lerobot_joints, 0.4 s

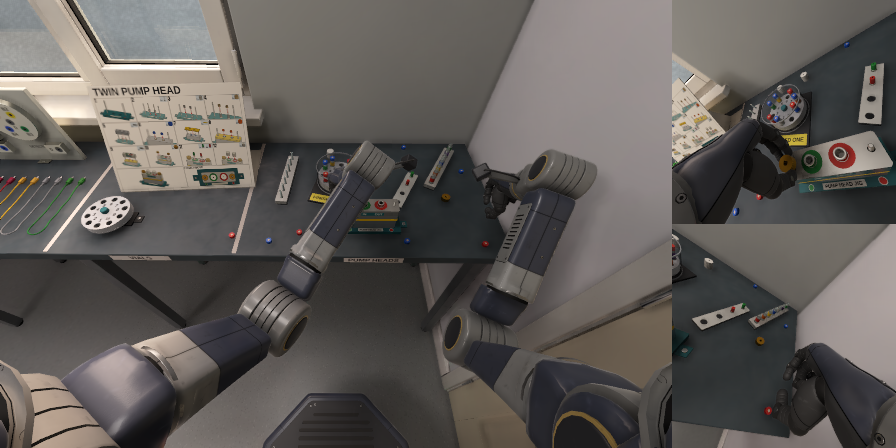R joints 12 35 13 92 -1 -91 -12, 549 -364 128, -1 1 -100, 97 -24 -1, 5, tips 17 32 107, 18 62 108, 6 43 74, -9 40 66, -21 39 59. L joints -32 49 -3 60 -26 -86 48, 603 -40 101, -1 0 -100, -95 -31 1, 19, tips 16 -29 124, 23 -63 125, 6 -63 125, -10 -40 63, -21 -40 56. Torso joints 581. Base. Head 0 52. Camera 109 -2 635, 61 0 -79, 0 -100 0
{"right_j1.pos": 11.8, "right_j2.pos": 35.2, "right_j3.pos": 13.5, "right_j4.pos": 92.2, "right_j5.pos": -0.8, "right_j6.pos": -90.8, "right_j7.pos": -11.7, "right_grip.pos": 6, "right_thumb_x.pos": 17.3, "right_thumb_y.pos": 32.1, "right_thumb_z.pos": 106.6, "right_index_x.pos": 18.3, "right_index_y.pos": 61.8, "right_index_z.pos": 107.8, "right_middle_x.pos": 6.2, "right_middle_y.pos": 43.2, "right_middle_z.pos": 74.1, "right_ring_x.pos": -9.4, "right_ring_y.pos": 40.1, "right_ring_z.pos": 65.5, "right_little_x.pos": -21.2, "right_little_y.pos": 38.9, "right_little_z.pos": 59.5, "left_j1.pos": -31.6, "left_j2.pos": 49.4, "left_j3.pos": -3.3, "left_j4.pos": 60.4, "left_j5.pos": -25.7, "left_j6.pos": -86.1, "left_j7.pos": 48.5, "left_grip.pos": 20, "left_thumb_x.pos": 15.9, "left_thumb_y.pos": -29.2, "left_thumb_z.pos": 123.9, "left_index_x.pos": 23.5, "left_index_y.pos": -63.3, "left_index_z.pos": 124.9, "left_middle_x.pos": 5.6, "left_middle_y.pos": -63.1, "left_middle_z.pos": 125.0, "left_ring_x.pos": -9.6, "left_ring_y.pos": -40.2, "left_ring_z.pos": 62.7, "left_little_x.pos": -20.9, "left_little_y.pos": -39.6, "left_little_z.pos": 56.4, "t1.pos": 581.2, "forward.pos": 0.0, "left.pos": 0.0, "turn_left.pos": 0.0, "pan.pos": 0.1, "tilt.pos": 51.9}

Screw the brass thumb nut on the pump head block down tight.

{"right_j1.pos": 11.8, "right_j2.pos": 35.2, "right_j3.pos": 13.5, "right_j4.pos": 92.1, "right_j5.pos": -0.9, "right_j6.pos": -90.8, "right_j7.pos": -11.7, "right_grip.pos": 5, "right_thumb_x.pos": 17.4, "right_thumb_y.pos": 32.6, "right_thumb_z.pos": 105.7, "right_index_x.pos": 18.2, "right_index_y.pos": 61.8, "right_index_z.pos": 107.9, "right_middle_x.pos": 6.1, "right_middle_y.pos": 43.2, "right_middle_z.pos": 74.3, "right_ring_x.pos": -9.4, "right_ring_y.pos": 40.1, "right_ring_z.pos": 65.5, "right_little_x.pos": -21.0, "right_little_y.pos": 38.9, "right_little_z.pos": 59.6, "left_j1.pos": -20.2, "left_j2.pos": 45.4, "left_j3.pos": -2.7, "left_j4.pos": 67.2, "left_j5.pos": 8.7, "left_j6.pos": -76.6, "left_j7.pos": -9.7, "left_grip.pos": 4, "left_thumb_x.pos": 15.8, "left_thumb_y.pos": -39.1, "left_thumb_z.pos": 122.0, "left_index_x.pos": 22.9, "left_index_y.pos": -58.6, "left_index_z.pos": 123.8, "left_middle_x.pos": 5.6, "left_middle_y.pos": -59.0, "left_middle_z.pos": 123.8, "left_ring_x.pos": -9.6, "left_ring_y.pos": -40.2, "left_ring_z.pos": 57.9, "left_little_x.pos": -20.8, "left_little_y.pos": -39.9, "left_little_z.pos": 53.0, "t1.pos": 581.2, "forward.pos": 0.0, "left.pos": 0.0, "turn_left.pos": 0.0, "pan.pos": 0.1, "tilt.pos": 51.9}
